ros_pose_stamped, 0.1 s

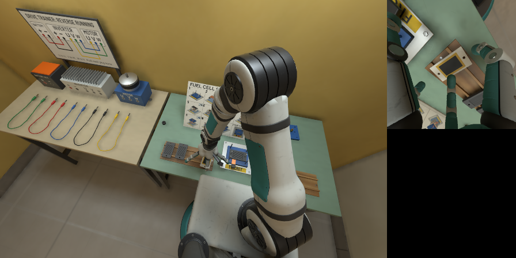R 340 212 63, 0 -1 -100, 10 99 -1, 144, tips 0 -119 127, 69 -22 147, 69 95 129, 2 -4 136, -69 -22 147. Base. Camera 7 205 909, 50 13 -86, 25 -97 0
pose: {position: {x: 0.3401, y: 0.2120, z: 0.0633}, orientation: {x: -0.051, y: -0.999, z: 0.003, w: 0.000}}
gripper: {position: 0.1443}
thumb: {thumb_x: 0.0000, thumb_y: -0.1190, thumb_z: 0.1271}
index: {index_x: 0.0685, index_y: -0.0217, index_z: 0.1467}
middle: {middle_x: 0.0689, middle_y: 0.0947, middle_z: 0.1295}
ring: {ring_x: 0.0024, ring_y: -0.0036, ring_z: 0.1365}
little: {little_x: -0.0686, little_y: -0.0218, little_z: 0.1466}
base: {forward: 0.0000, left: 0.0000, turn_left: 0.000}

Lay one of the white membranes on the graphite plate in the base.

pose: {position: {x: 0.3402, y: 0.2117, z: 0.0588}, orientation: {x: -0.051, y: -0.999, z: 0.003, w: 0.000}}
gripper: {position: 0.1444}
thumb: {thumb_x: 0.0000, thumb_y: -0.1187, thumb_z: 0.1279}
index: {index_x: 0.0685, index_y: -0.0217, index_z: 0.1468}
middle: {middle_x: 0.0690, middle_y: 0.0950, middle_z: 0.1292}
ring: {ring_x: 0.0022, ring_y: -0.0035, ring_z: 0.1365}
little: {little_x: -0.0682, little_y: -0.0218, little_z: 0.1467}
